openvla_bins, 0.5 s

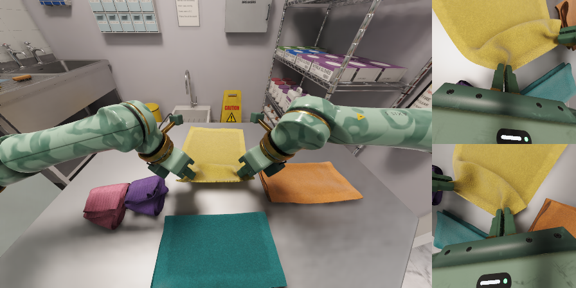R 76 78 405, -37 54 75, 76 -28 58, 5. L -75 84 406, 37 55 75, 76 28 -59, 5. Base. Head 0 40. Camera 1222, 0 -77 -64

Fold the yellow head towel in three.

127 152 127 124 126 118 8 128 151 125 123 130 137 6 128 128 128 128 128
